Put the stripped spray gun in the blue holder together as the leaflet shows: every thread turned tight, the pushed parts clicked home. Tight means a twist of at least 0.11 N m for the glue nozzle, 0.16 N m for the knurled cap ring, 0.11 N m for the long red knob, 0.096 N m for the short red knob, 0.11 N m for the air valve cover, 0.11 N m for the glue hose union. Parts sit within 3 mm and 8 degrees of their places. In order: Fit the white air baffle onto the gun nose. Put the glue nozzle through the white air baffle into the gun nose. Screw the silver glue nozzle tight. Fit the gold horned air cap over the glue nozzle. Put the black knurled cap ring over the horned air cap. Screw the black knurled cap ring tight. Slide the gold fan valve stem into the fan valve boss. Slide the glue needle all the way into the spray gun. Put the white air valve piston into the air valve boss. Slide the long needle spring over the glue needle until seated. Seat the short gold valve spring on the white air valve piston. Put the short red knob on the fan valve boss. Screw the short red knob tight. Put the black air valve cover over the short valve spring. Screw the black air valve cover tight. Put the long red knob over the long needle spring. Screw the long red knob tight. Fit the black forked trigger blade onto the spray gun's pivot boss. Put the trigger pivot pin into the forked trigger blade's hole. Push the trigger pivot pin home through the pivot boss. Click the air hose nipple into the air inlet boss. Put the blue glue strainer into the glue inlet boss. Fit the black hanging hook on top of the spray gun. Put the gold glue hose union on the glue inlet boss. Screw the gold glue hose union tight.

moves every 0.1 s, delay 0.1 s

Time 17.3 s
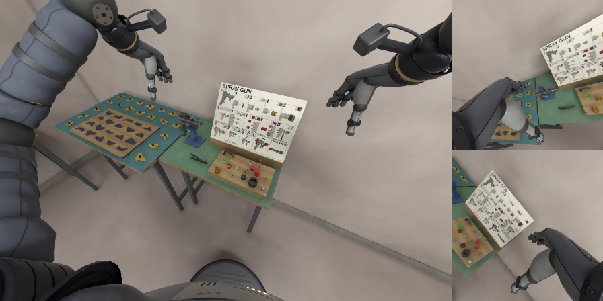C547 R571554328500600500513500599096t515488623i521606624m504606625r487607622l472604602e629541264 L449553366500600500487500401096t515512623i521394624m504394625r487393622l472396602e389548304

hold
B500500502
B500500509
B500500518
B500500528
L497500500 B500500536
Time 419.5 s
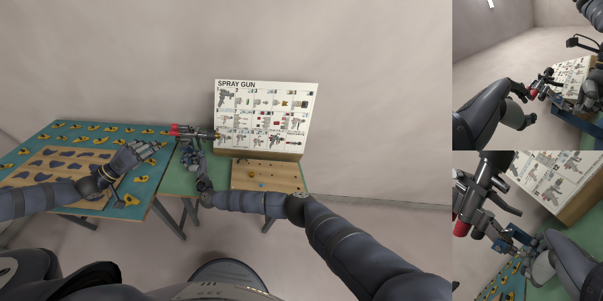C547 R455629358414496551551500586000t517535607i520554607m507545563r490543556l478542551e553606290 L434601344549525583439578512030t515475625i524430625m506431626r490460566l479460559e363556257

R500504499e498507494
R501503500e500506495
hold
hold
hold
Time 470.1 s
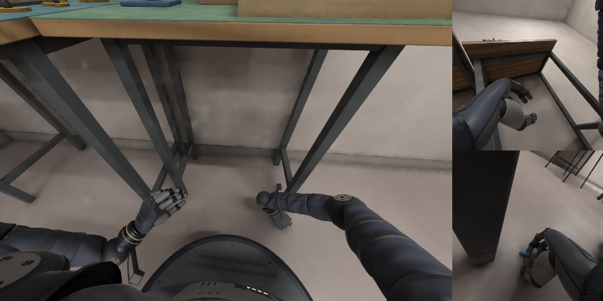C547 R571707315514598516575500433003t517533606i518558608m507544565r490542558l478541552e582603287 L465613301573527563482596480030t515475625i524430625m506431626r490460566l479460559e366570265

R500495500
hold
hold
R500500500
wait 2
R500494494500501502500
R499488486501504503500
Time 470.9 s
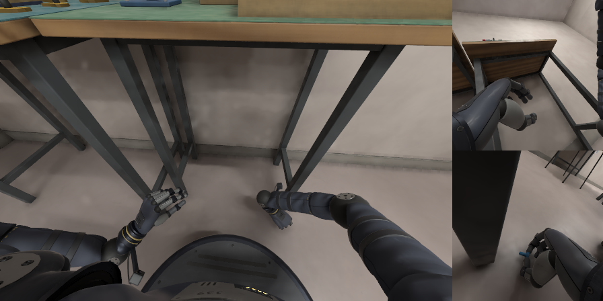C547 R571705315514598516575500433003t517533606i518558608m507544567r490541559l478540554e583602287 L465613301573527563482596480030t515475625i524430625m506431626r490460566l479460559e366570265

R495483478503510505500
R490481472503515507500
R486479469502519508500
R484479469500522508500
R484481472498523508500t501502499i501496498l501500500
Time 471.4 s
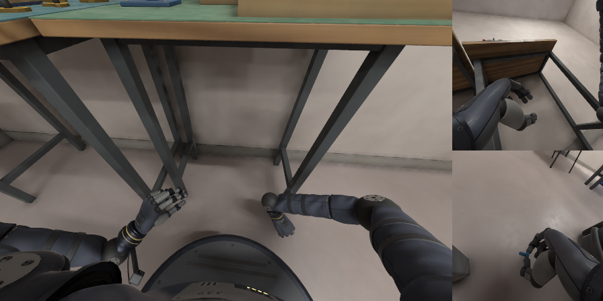C547 R566695301507598518555511417003t517533606i518558608m507544567r490541559l478540554e600597281 L465613301573527563482596480030t515475625i524430625m506431626r490460566l479460559e366570265

R486483476496523507500m500501499
R489486481495522507500t501503498i501495497m500501498r500501499l500501499e516495489
R491488486495522508500r500501498l500501498
R492489490494522508500t500503498m500500497
R494490492493522509500r500501498l500501498
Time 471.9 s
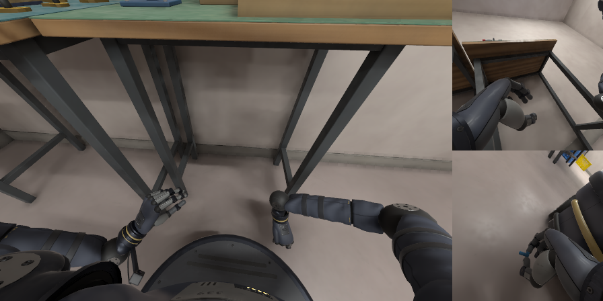C547 R559687290500599511518510402003t518534606i519558608m507545566r490542558l478541553e607595275 L465613301573527563482596480030t515475625i524430625m506431626r490460566l479460559e366570265

R496492496493522509500
R498493498493521509500
R499494500493521509500t499502499i500496498
R500495502493521509500
R501496502493521510500t500503499i501495498
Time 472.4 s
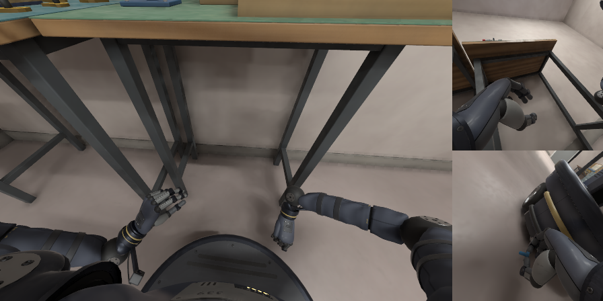C547 R557682288486599500476497403003t518534606i519558608m507544563r490543556l478542551e614594268 L465613301573527563482596480030t515475625i524430625m506431626r490460566l479460559e366570265

R502496503494521510500t500501499i501496498
R502496504494520510500m500500501l501499501
R502497504493520510500r500499501
R503498504494521511500t500500499i500497499m500500502r500499502l501499502
R503498504494520511500m500500503r500499503l500499502
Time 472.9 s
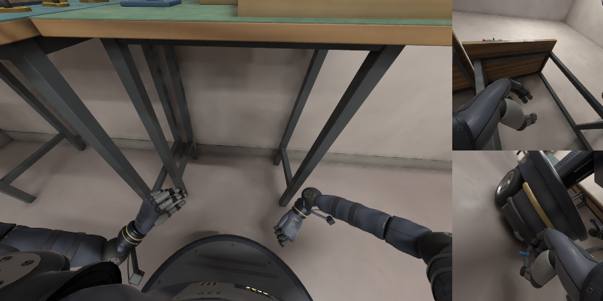C547 R557680289467594497443477421003t518534606i519558608m507544564r490543557l478541552e618595259 L465613301573527563482596480030t515475625i524430625m506431626r490460566l479460559e366570265

R503498503494520511500
R503498503494521511500t500501500i501497498m500500502l500500502
R503498503494521511500
R502498502495520511500
R502498501495520511500
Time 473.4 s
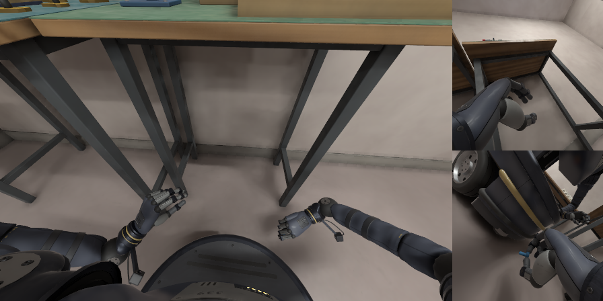C547 R558678292447584504423454455003t518533606i519558608m507544567r490542560l478541555e621598248 L465613301573527563482596480030t515475625i524430625m506431626r490460566l479460559e366570265

R501498501495520511500
R501498500495521511500
R501498499496521512500t500502499
R500498498496521512500i500496498m500500499l500500499
R499498497496520511500t500503498r499500499
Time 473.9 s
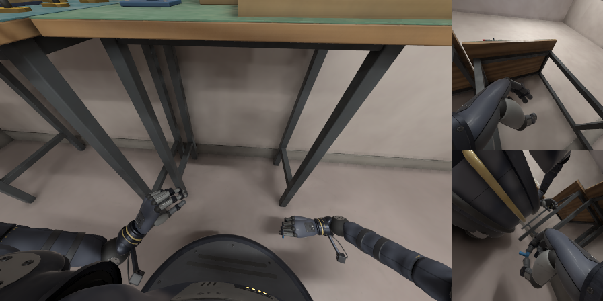C547 R558677293435574519424436487003t518533607i519558608m507544567r490542560l478541555e621600238 L465613301573527563482596480030t515475625i524430625m506431626r490460566l479461559e366570265

R499499498497515508500m500500498r499500498l500501498
R500499498499510505500m500500498r500501498
R500499499500506503500t500501500i501497499
Rm500500501r500500501l501499500
Rm500500502l501499501
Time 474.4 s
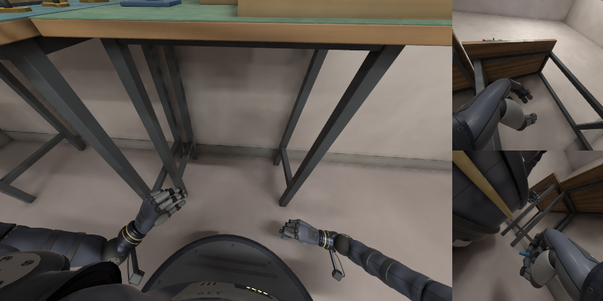C547 R558676292432566532433427509003t518533606i518558608m507544565r490543558l478542553e621602230 L465613301573527563482596480030t515475625i524430625m506431626r490460566l479460559e366570265

Rr500499502l501499502
hold
hold
L500499500
R500497500e501496502 L500497500e500496500
R500493500e501492502 L500494500e500493501
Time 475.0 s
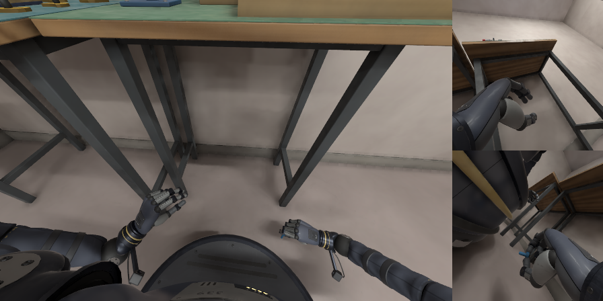C547 R557676292432566533433426509003t518533607i519558608m507544567r490542560l479540555e621602230 L465612301573527563482596480030t515475625i524430625m506431626r490460566l479460559e366570265

R500490500t500501498m500500501e500489501 L500491500e500490501
R500488500e500487500 L500488500e500487500
R500485500e500484500 L500484500e500484500
R500482500e500481500 L500481500e500481500
R500478500e501479499 L500479500e500479499
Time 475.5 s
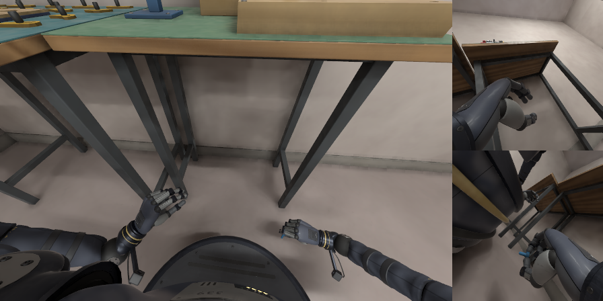C547 R557676292432566533433426509003t518533606i519558608m507544568r490542560l479540555e621602230 L465613301573527563482596480030t515475625i524430625m506431626r490460566l479460559e366570265

R500476500e502477498 L500476500e499477498
R500476500e502477499 L500476500e499477498
R500478500e501478499 L500478500e499478499
R500480500e500480500 L500480500e500479500
R500479500e500479500 L500479500e500479500
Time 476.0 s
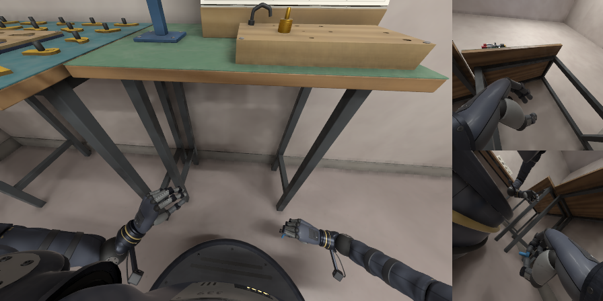C547 R557674292432566533433427509003t518533606i519558608m507544568r490542560l479540555e622601230 L465611302573527563482596480030t515475625i524430625m506431626r490460566l479460559e366569264

R500479500e500479500 L500479500e500479500
R500480500e500479500 L500479499e500479500
R499480500e500479500 L500479500e500479500
R499480500e500480500 L500480500e500480500
R500481500e500481500 L500482500e500481500
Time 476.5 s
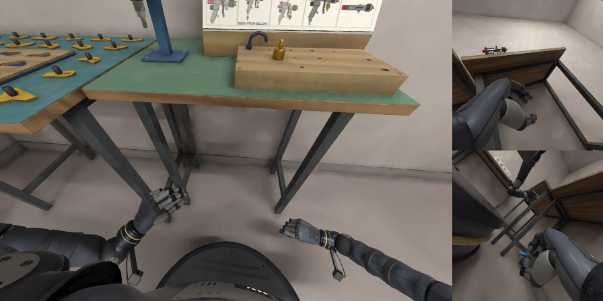C547 R557674292432566533433427509003t518533606i519558608m507544568r490542560l479540555e622601230 L465611301573527563482596480030t515475625i524430625m506431626r490460566l479460559e366569264

R500482500e499481500 L500482500e500481500
R500480500e500480499 L500479500e500479500
R500479500e500480499 L500479500e500479500
R501480500e500480500 L500481500e500480500
R500479500e501479500 L500480500e500479500
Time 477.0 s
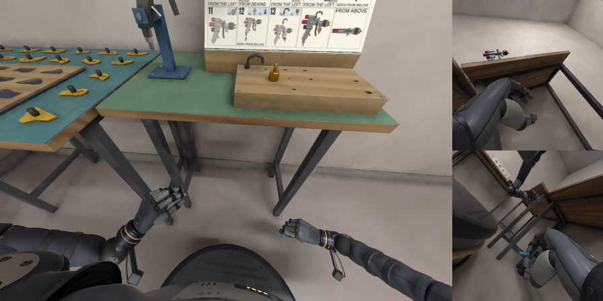C547 R557674292432566533433427509003t518533606i519558608m507544568r490542560l479540555e622600230 L465611301573527563482596480030t515475625i524430625m506431626r490460566l479460559e366568264

R500481500e500480500 L500481500e500480500
R500480500e500480500 L500479500e500479500
R500479500e500479500 L500479500e500479500
R500480500e500479500 L500480500e500479500
R500479500e500479499 L500479500e500479500
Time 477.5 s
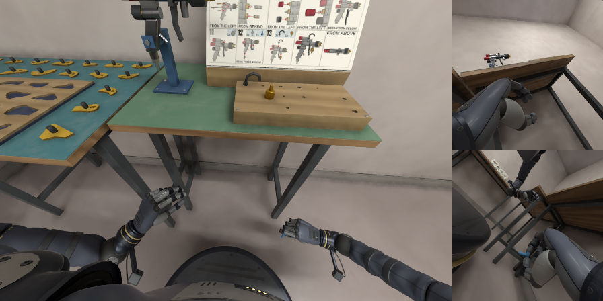C547 R557674292432566533433427509003t518533606i519558608m507544568r490542560l479540555e622600230 L465611301573527563482596480030t515475625i524430625m506431626r490460566l479461559e366568264

R500479500e500479499 L500479500e500479500
R500480499e500479500 L500480500e500480500
R500479500e500479500 L500480500e500479500
R500478500e500478500 L500478500e500478500
R500478500e500478500 L500478500e500478500
